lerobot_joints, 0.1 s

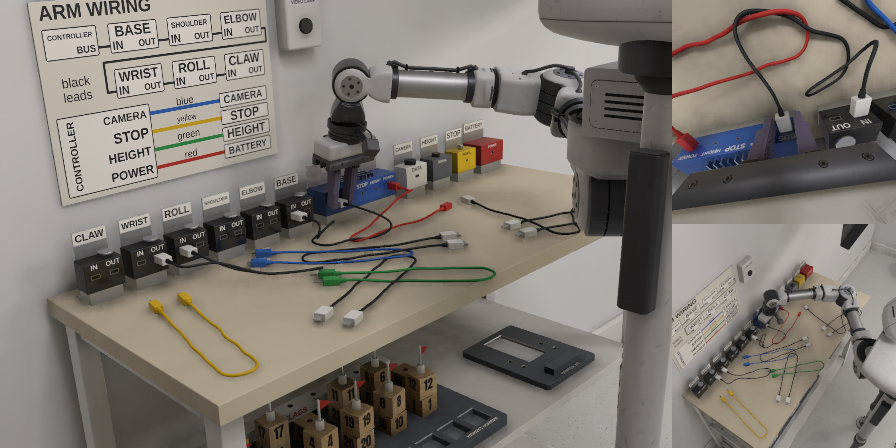R joints 52 100 -82 100 93 -89 49, 790 -6 52, 20 1 -98, 0 100 1, 26. Torso joints 437. Base. Camera -255 920 460, 72 -63 -31, -67 -74 -6
{"j1.pos": 51.6, "j2.pos": 99.7, "j3.pos": -81.7, "j4.pos": 99.5, "j5.pos": 92.7, "j6.pos": -88.8, "j7.pos": 48.9, "grip.pos": 24, "t1.pos": 437.3, "forward.pos": 0.0, "left.pos": 0.0, "turn_left.pos": 0.0}

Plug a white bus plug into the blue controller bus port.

{"j1.pos": 51.7, "j2.pos": 99.9, "j3.pos": -81.5, "j4.pos": 99.6, "j5.pos": 92.9, "j6.pos": -88.9, "j7.pos": 48.9, "grip.pos": 29, "t1.pos": 437.3, "forward.pos": -0.1, "left.pos": 0.0, "turn_left.pos": 0.0}
